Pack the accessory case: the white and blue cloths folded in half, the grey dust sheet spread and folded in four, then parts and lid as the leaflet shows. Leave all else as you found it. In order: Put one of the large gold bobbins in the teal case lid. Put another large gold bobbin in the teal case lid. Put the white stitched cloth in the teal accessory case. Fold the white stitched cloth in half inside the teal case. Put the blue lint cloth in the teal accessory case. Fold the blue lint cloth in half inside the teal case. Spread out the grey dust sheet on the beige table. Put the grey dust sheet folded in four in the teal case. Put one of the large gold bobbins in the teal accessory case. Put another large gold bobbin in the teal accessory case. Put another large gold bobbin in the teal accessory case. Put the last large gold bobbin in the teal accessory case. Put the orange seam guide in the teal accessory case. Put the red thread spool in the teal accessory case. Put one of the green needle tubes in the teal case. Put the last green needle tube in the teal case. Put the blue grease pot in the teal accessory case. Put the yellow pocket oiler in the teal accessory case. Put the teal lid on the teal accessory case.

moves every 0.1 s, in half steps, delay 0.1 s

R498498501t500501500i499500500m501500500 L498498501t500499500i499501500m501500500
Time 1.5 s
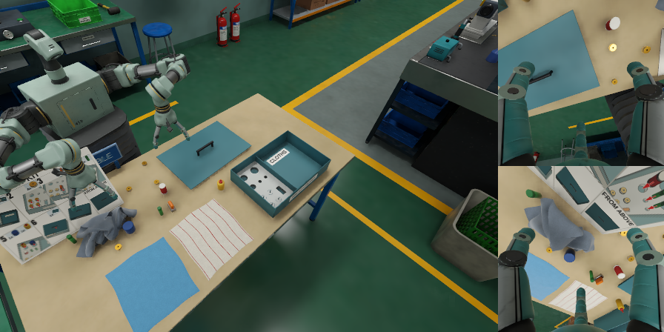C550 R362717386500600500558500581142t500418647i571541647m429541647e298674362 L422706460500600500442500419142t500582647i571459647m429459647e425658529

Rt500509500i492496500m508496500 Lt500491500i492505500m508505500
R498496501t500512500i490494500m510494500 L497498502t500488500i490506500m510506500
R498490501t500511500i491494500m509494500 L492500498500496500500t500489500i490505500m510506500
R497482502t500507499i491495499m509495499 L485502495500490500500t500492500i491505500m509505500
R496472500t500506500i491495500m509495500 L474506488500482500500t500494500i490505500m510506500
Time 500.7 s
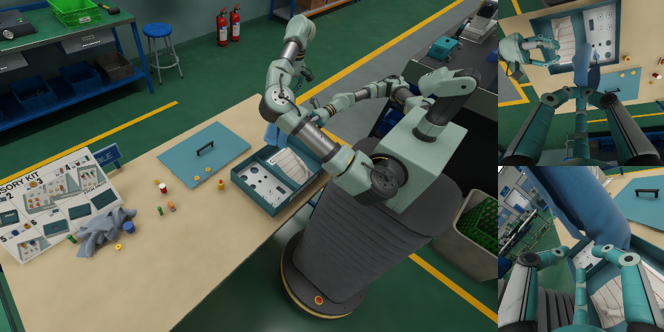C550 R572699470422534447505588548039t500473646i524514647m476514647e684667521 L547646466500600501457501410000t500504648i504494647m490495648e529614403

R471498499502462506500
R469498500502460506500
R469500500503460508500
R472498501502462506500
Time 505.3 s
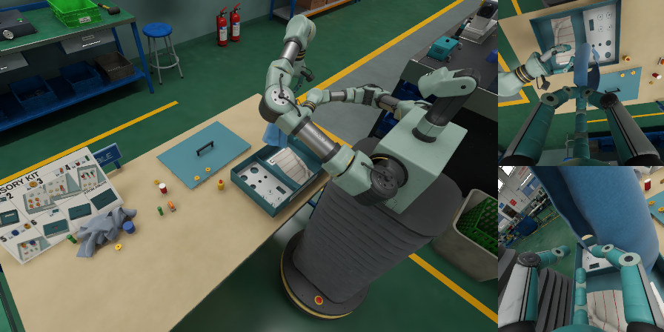C550 R562700466450531419478586546039t500473646i524514647m476514647e662678517 L547646466500600501457501410000t500504648i504494647m490495648e529614403

R492504477
R490502478
R490502478
R492502477
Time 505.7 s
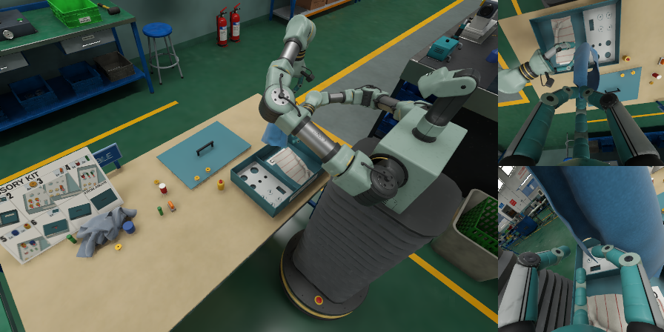C550 R560701462450531419478586546039t500473646i524514647m476514647e660679517 L547646466500600501457501410000t500504648i504494647m490495648e529614403

R494502475
R495502477
R498500478
R500500481
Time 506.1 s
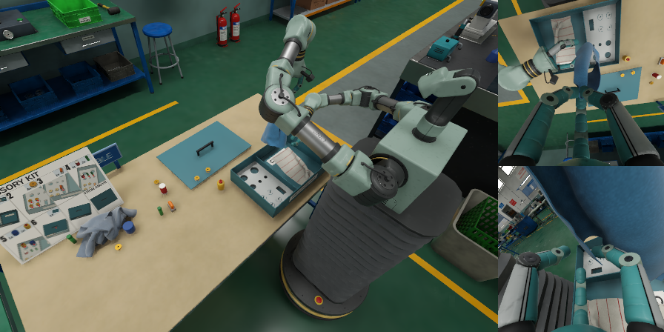C550 R559702459450531419478586546039t500473646i524514647m476514647e658680516 L547646466500600501457501410000t500504648i504494647m490495648e529614403

R500500486
R501500490
hold
hold
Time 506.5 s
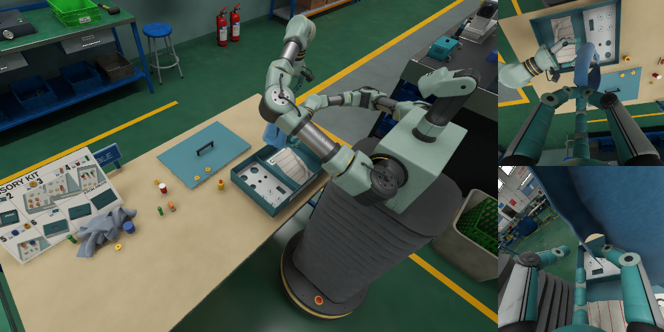C550 R558702457450531419478586546039t500473646i524514647m476514647e658680516 L547646466500600501457501410000t500504648i504494647m490495648e529614403

hold
hold
hold
hold
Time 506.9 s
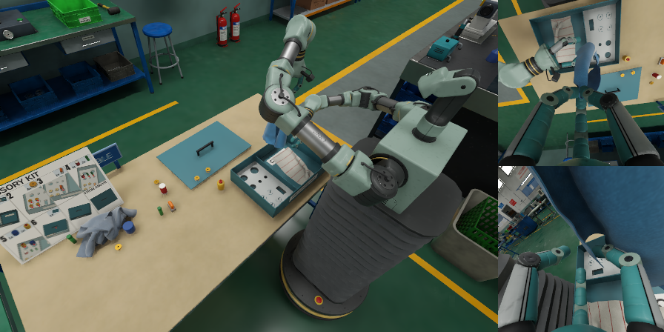C550 R558703457450531419478586546039t500473646i524514647m476514647e657680515 L547646466500600501457501410000t500504648i504494647m490495648e529614403

hold
hold
hold
hold
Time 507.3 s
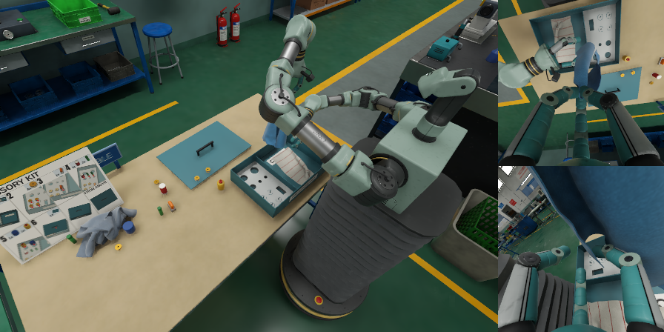C550 R558703457450531419478586546039t500473646i524514647m476514647e657680515 L547646466500600501457501410000t500504648i504494647m490495648e529614403

hold
hold
hold
hold
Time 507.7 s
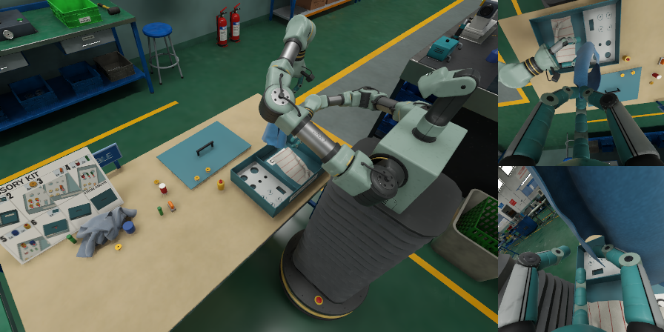C550 R558703457450531419478586546039t500473646i524514647m476514647e657680515 L547646466500600501457501410000t500504648i504494647m490495648e529614403

hold
hold
hold
hold
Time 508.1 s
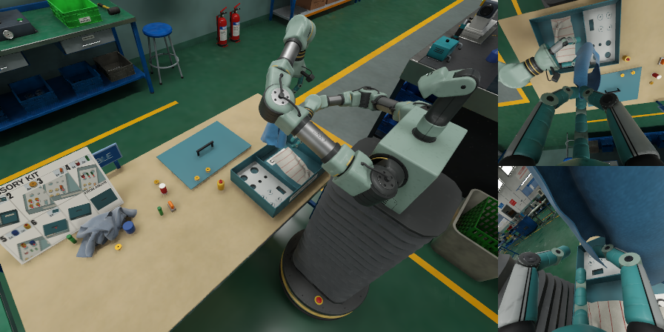C550 R558703457450531419478586546039t500473646i524514647m476514647e657680515 L547646466500600501457501410000t500504648i504494647m490495648e529614403

hold
hold
hold
hold
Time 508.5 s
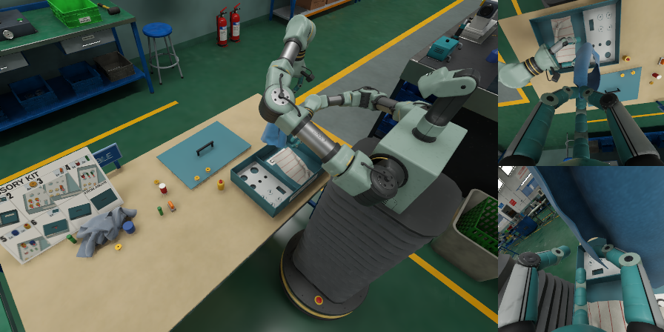C550 R558703457450531419478586546039t500473646i524514647m476514647e657680515 L547646466500600501457501410000t500504648i504494647m490495648e529614403

hold
hold
hold
hold
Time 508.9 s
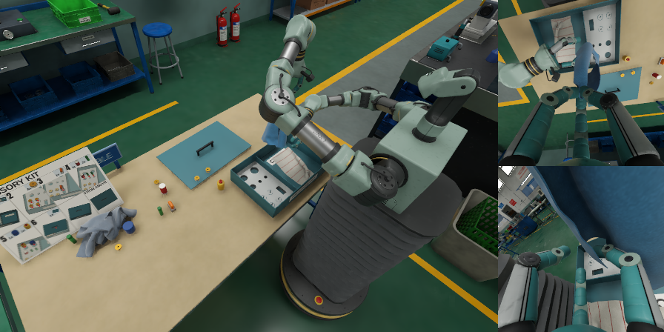C550 R558703457450531419478586546039t500473646i524514647m476514647e657680515 L547646466500600501457501410000t500504648i504494647m490495648e529614403

hold
hold
hold
hold
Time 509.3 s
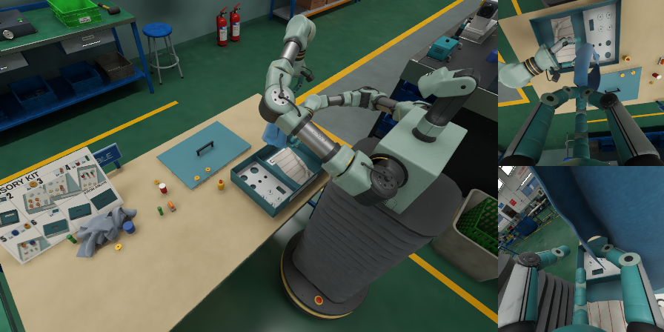C550 R558703457450531419478586546039t500473646i524514647m476514647e657680515 L547646466500600501457501410000t500504648i504494647m490495648e529614403

hold
Ri499499500m501500500
R499498498t500504500i495497500m504498500
R497498499
R496498500t500504500i495497500m504497500
R494496502t500504500i495497500m504497500
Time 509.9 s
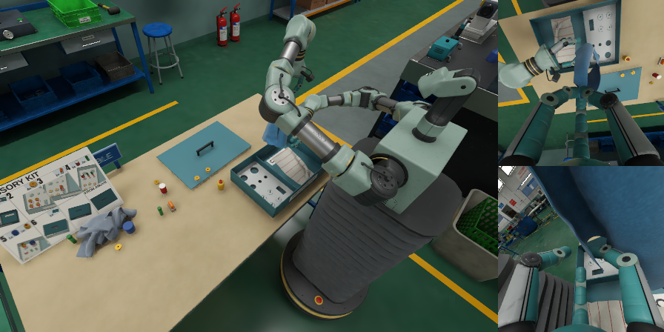C550 R558703457450531419478586546032t500476646i520512647m479512647e657681515 L547646466500600501457501410000t500504648i504494647m490495648e529614403

R494496502t500504500i495497500m504497500
R495498503t500504500i495497500m504498500
R495498503t500504500i495497500m505498500
R495498503t500504500i495497500m505498500
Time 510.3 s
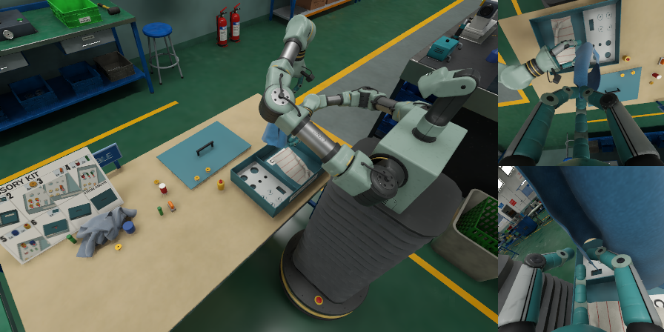C550 R557703458450531419478586546021t500480646i515508647m483509647e656680515 L547646466500600501457501410000t500504648i504494647m490495648e529614403

R494498502t500504501i495497500m505497500
R494498502t500504501i495497500m505497500
R495498503t500505500i494497500m505497500
R497498502t500506500i494497500m505497500
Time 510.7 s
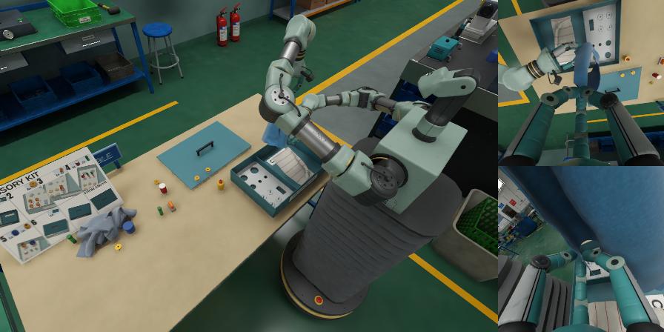C550 R556703459450531419478586546009t500485647i509505647m489507647e655681515 L547646466500600501457501410000t500504648i504494647m490495648e529614403

R498498501t500506499i494497499m505497499
Rt500507499i492496498m506497499
Rt500508499i496497498m507497499
Rt500503499m507497499
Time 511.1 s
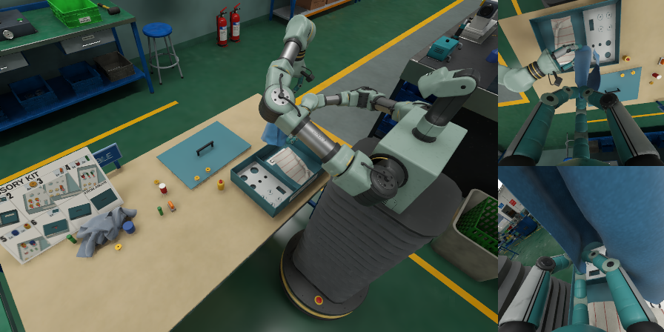C550 R555703459450531419478586546003t500490648i507505649m492503648e655681515 L547646466500600501457501410000t500504648i504494647m490495648e529614403

Rt500504498i493495496m505498498
Rt500509496i486491493m510496494
Rt500513494i481489489m514493491
Rt500515492i478487486m517491488
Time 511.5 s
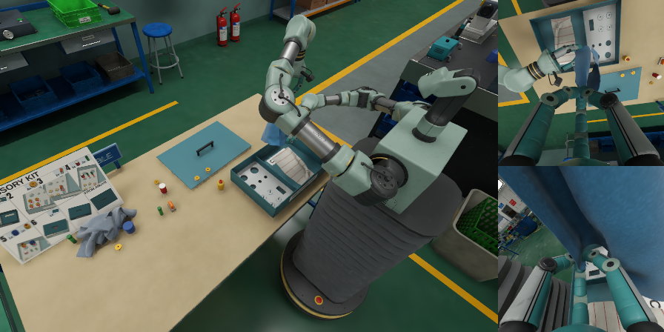C550 R555703459450531419478586546001t500491648i508505650m494502648e655681515 L547646466500600501457501410000t500504648i504494647m490495648e529614403

hold
hold
hold
hold
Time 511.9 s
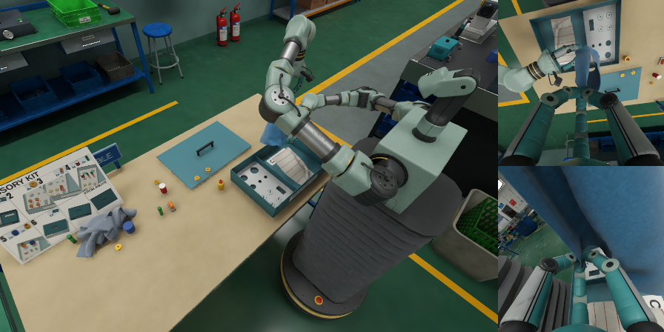C550 R555703459450531419478586546000t500492648i508506650m494501647e655681515 L547646466500600501457501410000t500504648i504494647m490495648e529614403

hold
hold
hold
hold
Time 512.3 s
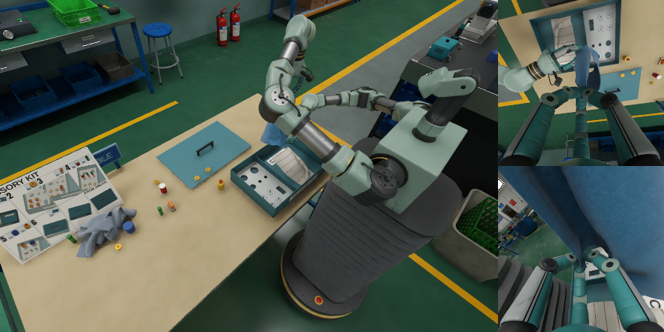C550 R555703459450531419478586546000t500492648i508506650m494501647e655681515 L547646466500600501457501410000t500504648i504494647m490495648e529614403

hold
hold
hold
hold
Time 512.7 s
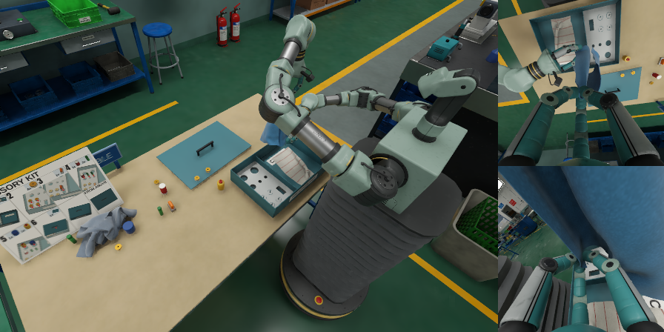C550 R555703459450531419478586546000t500492648i508506650m494501647e655681515 L547646466500600501457501410000t500504648i504494647m490495648e529614403

hold
hold
hold
hold
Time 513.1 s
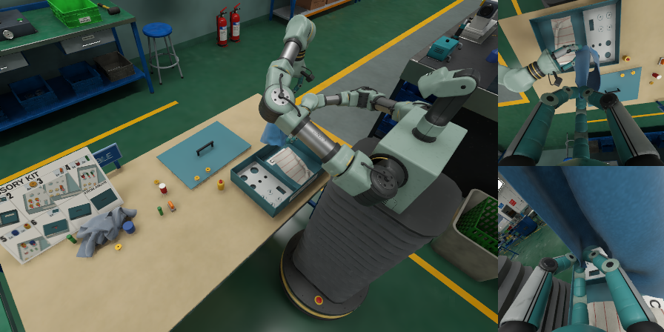C550 R555703459450531419478586546000t500492648i508506650m494501647e655681515 L547646466500600501457501410000t500504648i504494647m490495648e529614403

R501496497502502499500
R503496498 L503498498
R512494497504506495500 L504500502
R524492497506508491500 L506502506500502500500
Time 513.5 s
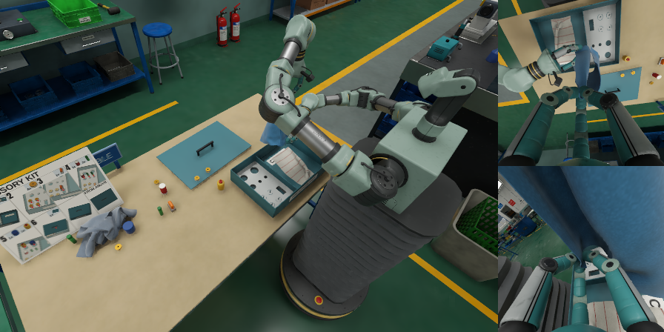C550 R555703459450531419479586547000t500492648i508506650m494501647e655680515 L547646466500600501457501410000t500504648i504494647m490495648e529614403

R537486498509514485500 L508506512
R548484498513518480500 L510508515500504500500
R556480498517524478500e545420533 L511510517
R560478497517524478500e544408531 L509512518501504502500
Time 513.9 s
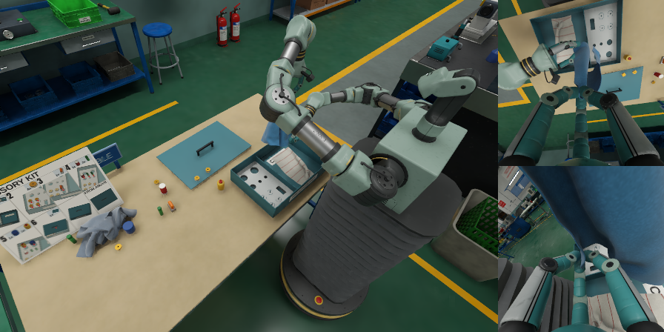C550 R560702459447539424489585551000t500492648i508506650m494501647e660675518 L548647468500600500456501410000t500504648i504494647m490495648e530614405

R560478497515526476500e541406526 L509512518501504502500
R560478497515524476500 L509512518
R557480497514526474500 L509512518500504500500
R556480495514526474500 L509514518500504500500
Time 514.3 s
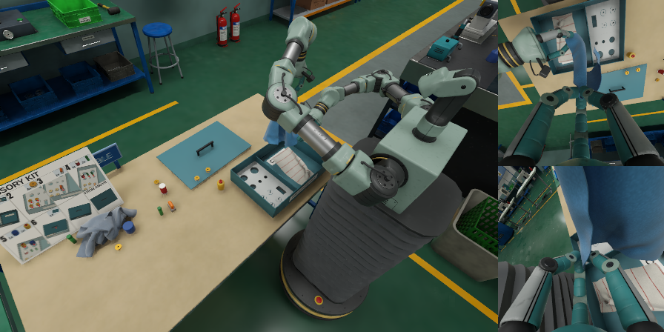C550 R570699460443552437508580559000t500492648i508506650m494501647e668659523 L550649471500600501454500411000t500504648i504494647m490495648e531616408

R551480494513526473500 L510514520500504500500
R546480494511528472500 L510516520500504500500
R541480493507528470500 L510516520500506500500
R538482492504530469500 L511518521500506500500
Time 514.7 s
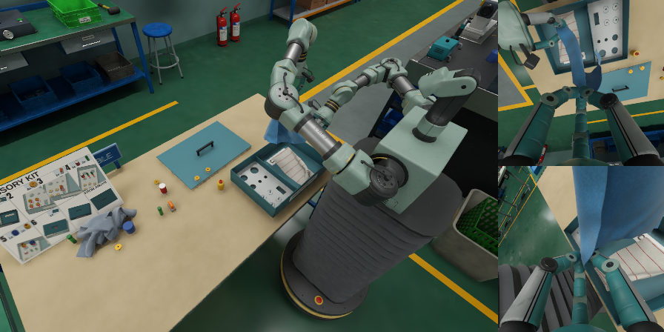C550 R579696460443565450528573562000t500492648i508506650m494501647e672646524 L551652475500600500452500412000t500504648i505494647m490495648e533617411

R535482495502532470500 L511518521500506500500
R533482493502532470500 L511520521501506502500
R533482493502532470500 L510520520503506501500
R532482491502530470500 L510520520503506501500
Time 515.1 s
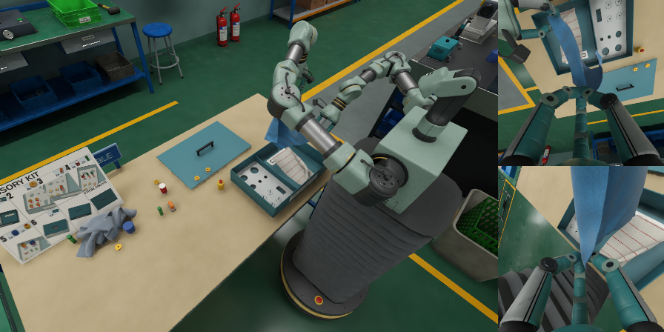C550 R585694460447575460551565556000t500492648i508506650m494501647e672639524 L553656479500600500449500414000t500504648i505494647m490495648e536619415

R531482492502530470500e479454492 L512518519502506499500
R529480493502530470500e477450491 L512518519500506500500
R526478493503530472500 L510518520500506500500
R522478493503532472500 L510518520500506500500
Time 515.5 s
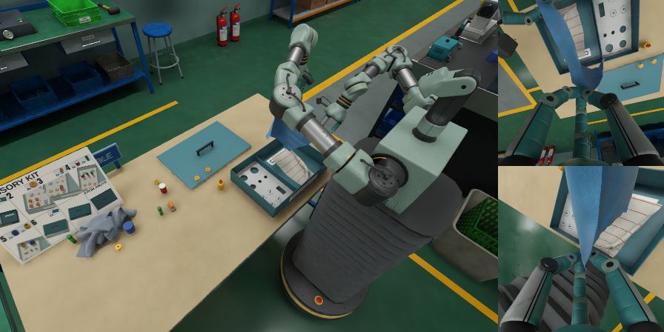C550 R590691459455584470571554545000t500492648i508506650m494501647e669632523 L555659483500600501446500416000t500504648i505494647m490495648e538622418

R517476494503532475500 L510518520500506500500
R516474495503532475500 L509516518500506500500
R514474496504532476500 L509516518
R513474494504532476500 L509516518501506502500
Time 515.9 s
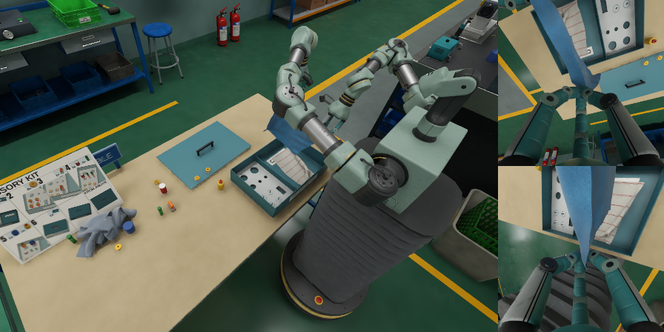C550 R594688459464591478585542531000t500492648i508506650m494501647e664624521 L557663487500600500443500418000t500504648i505494647m490495648e540623421

R513474494504532476500 L509516518
R513474494504532476500 L509516518503506501500
R512476497504532476500 L509516518502504499500
R511476498503532479500 L508516516502504499500
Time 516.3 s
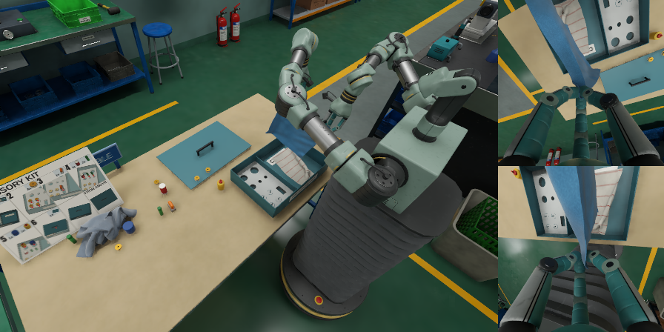C550 R596684459473595486595529515000t500492648i508506650m494501647e659617518 L558666491499600500440500420000t500504648i505494647m490495648e543625424

R506478498504530481500 L508516516500504500500
R504478500505530482500 L507516515500506500500
R503480501505530482500 L506516513
R501480502506530484500 L506516510500504500500
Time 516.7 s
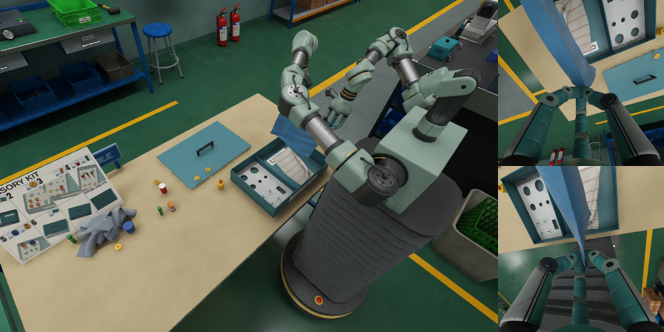C550 R598681459482598491598517498000t500492648i508506650m494501647e655612515 L560669494500600500438500421000t500504648i505494647m490495648e546627427

R500482500506528484500 L508516512
R498482501506528484500 L506516513501504502500
R501482502505528485500 L506516513501504502500
R499482503505528485500 L505516511
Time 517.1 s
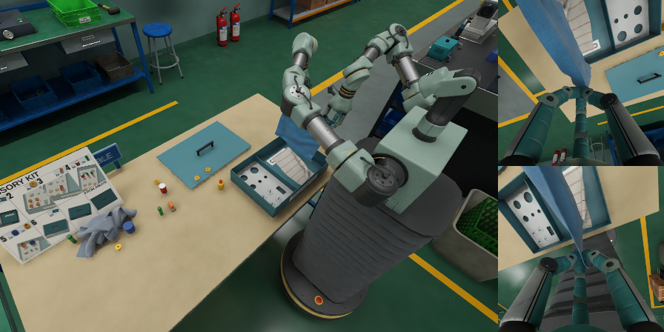C550 R598678460491600497598508481000t500492648i508505650m494501647e651608512 L561672497500600500437500423000t500504648i505494647m490495648e548629429

R501484502504524488500e485480484 L505512508500504500500
R500488500505518490500 L504508507
R502490499503512493500 L504504502
L502502499
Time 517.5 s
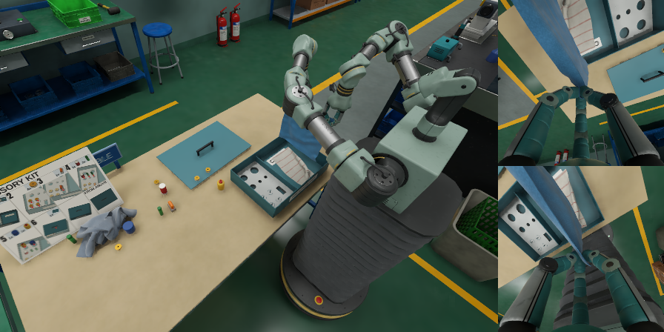C550 R599676461498600500595502467000t500492648i509505650m494501647e649604509 L561675499500600500435500424000t500504648i505494647m490495648e551630431

hold
hold
R500498496
hold
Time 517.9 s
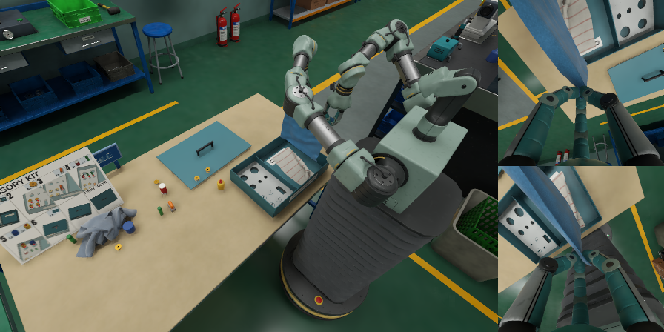C550 R599675462500600500594500465000t500492648i509505650m495501647e648604509 L562675500500600500435500424000t500504648i505494647m490495648e551630431

R500498496
hold
hold
hold
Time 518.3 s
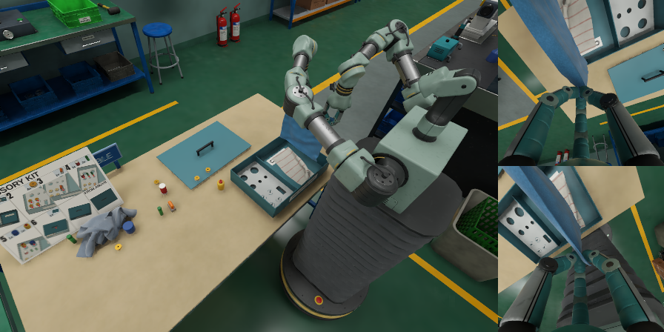C550 R599675462500600500594500465000t500492648i509505650m495501647e648604509 L562675500500600500435500424000t500504648i505494647m490495648e551630431

hold
hold
R500500496 L500500496
R500506496 L500506496
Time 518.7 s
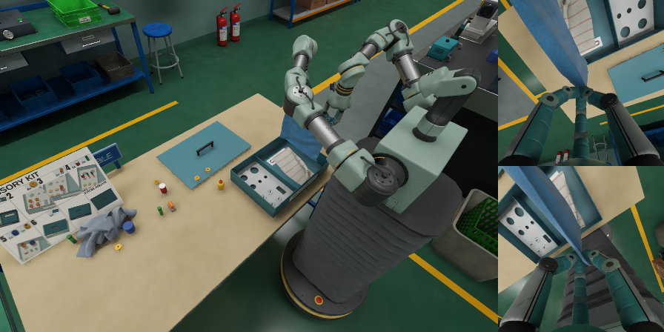C550 R599675462500600500594500465000t500492648i509505650m495501647e648604509 L562675500500600500435500424000t500504648i505494647m490495648e551630431

R500512496 L500512496
R500522496 L498522494
R498528494 L498528494
R498534494 L498534494
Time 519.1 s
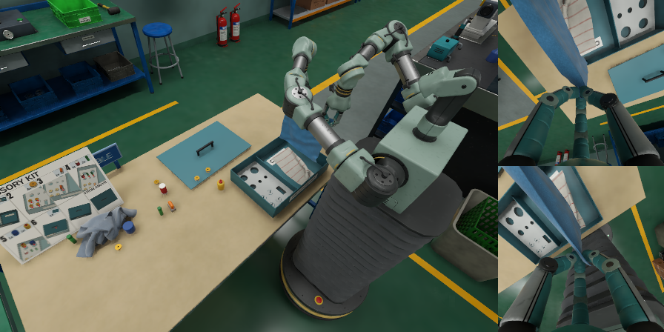C550 R598677461500600500594500465000t500492648i509505650m495501647e647605509 L561677500500600500435500424000t500504648i505494647m490495648e550632431

R498536494 L498536494
R498538494 L497536492
R497536492 L497536492
R495536489 L495536489
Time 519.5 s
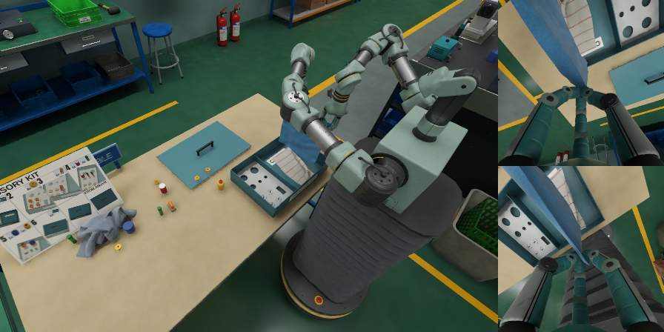C550 R598684461500600500594500465000t500492648i509505650m495501647e645609510 L561684499500600500435500424000t500504648i505494647m490495648e549636431

R491536487 L491536487
R486536483 L485536481
R482536479 L482534479
R479534475 L478534473
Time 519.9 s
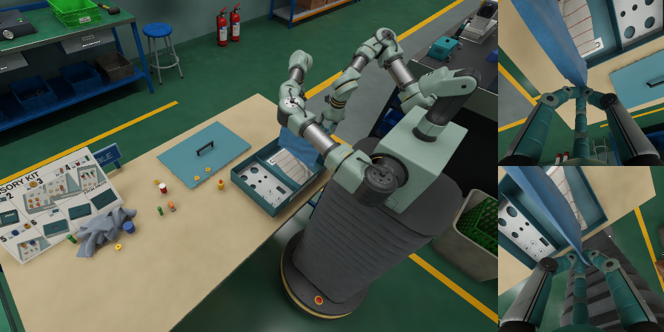C550 R597690460500600500594500465000t500492648i509505650m495501647e641613510 L560690498500600500435500424000t500504648i505494647m490495648e546641429

R477534472 L477534472
R477532472 L477532472
R477532472 L477530472
R476528470 L475528471
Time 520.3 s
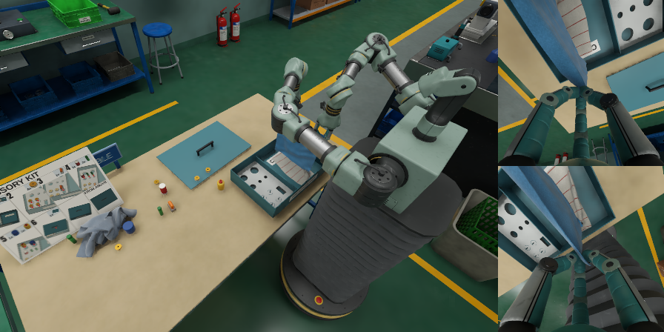C550 R593696456500600500594500465000t500492648i509505650m495501647e634617508 L556696494500600500435500424000t500504648i505494647m490495648e541646426

R476528470 L473528470
R473526470 L472526468
R473526470 L473526470
R473526470 L473526470
